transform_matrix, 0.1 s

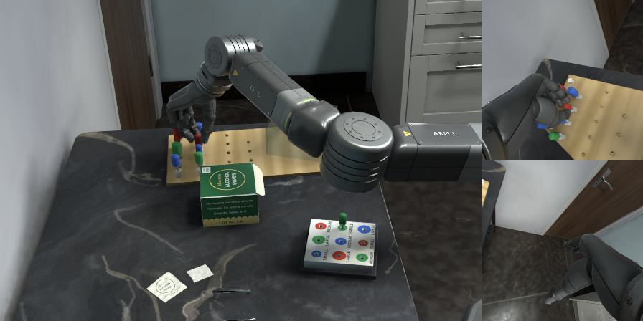R 565 -148 236, 0 0 -100, 100 0 0, 96, tips 15 -12 123, 21 106 124, 4 106 125, -13 107 122, -28 104 102. L 754 297 55, -2 2 -100, -99 11 2, 9, tips 15 -33 125, 24 -57 126, 6 -57 125, -10 -40 66, -21 -39 59. Camera 63 1330 796, 42 -73 -55, -88 -47 -5
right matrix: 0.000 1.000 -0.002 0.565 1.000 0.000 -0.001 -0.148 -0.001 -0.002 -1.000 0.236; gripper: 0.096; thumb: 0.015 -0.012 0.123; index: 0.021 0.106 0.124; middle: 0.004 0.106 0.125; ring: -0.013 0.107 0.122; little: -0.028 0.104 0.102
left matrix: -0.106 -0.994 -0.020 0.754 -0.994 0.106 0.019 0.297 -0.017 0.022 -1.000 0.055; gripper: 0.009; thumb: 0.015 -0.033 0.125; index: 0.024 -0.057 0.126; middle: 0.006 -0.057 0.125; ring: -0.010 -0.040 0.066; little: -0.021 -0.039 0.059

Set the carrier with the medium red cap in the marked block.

right matrix: 0.000 1.000 -0.002 0.565 1.000 0.000 0.000 -0.148 0.000 -0.002 -1.000 0.236
left matrix: -0.106 -0.994 -0.020 0.754 -0.994 0.106 0.019 0.296 -0.017 0.022 -1.000 0.061; gripper: 0.000; thumb: 0.016 -0.045 0.121; index: 0.023 -0.056 0.125; middle: 0.006 -0.053 0.123; ring: -0.010 -0.040 0.063; little: -0.021 -0.039 0.057
